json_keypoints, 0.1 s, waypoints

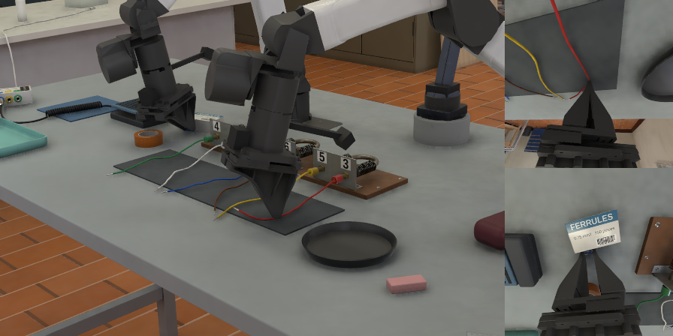R 243 -414 834, -21 4 -98, -13 99 7, 15. L 472 16 836, 23 -12 -96, 47 89 0, 0. Camera 1302 758 1293, -68 -65 -33, -68 73 -4
{"right": {"points": [268.2, -419.1, 951.7, 245.3, -431.5, 833.3, 240.7, -397.1, 835.7]}, "left": {"points": [444.1, 30.9, 951.9, 476.9, 25.0, 836.2, 467.5, 7.3, 836.2]}}

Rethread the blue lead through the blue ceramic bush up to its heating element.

{"right": {"points": [269.0, -420.1, 951.7, 244.2, -429.2, 833.6, 240.4, -398.9, 836.1]}, "left": {"points": [445.8, 30.9, 952.3, 477.0, 24.9, 836.2, 467.5, 7.2, 836.3]}}
